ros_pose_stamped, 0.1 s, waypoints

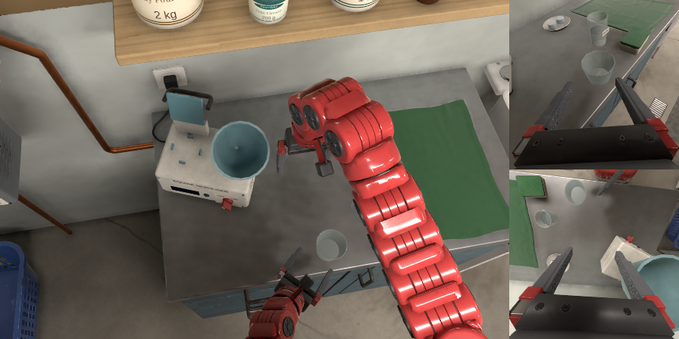R 654 -170 1169, 0 0 -100, 0 100 0, 80. L 488 -190 937, 58 -58 -57, -72 -69 -2, 79. Camera 301 -4 1980, 40 -7 -91, -17 -99 0
right_pose: {position: {x: 0.6543, y: -0.1705, z: 1.1689}, orientation: {x: 0.000, y: -1.000, z: -0.001, w: 0.001}}
right_gripper: {position: 0.0800}
left_pose: {position: {x: 0.4875, y: -0.1900, z: 0.9370}, orientation: {x: 0.813, y: -0.350, z: 0.432, w: 0.173}}
left_gripper: {position: 0.0794}

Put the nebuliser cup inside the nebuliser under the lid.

right_pose: {position: {x: 0.6547, y: -0.1698, z: 1.1688}, orientation: {x: 0.000, y: -1.000, z: -0.001, w: 0.000}}
left_pose: {position: {x: 0.4835, y: -0.2003, z: 0.9351}, orientation: {x: 0.813, y: -0.346, z: 0.434, w: 0.178}}
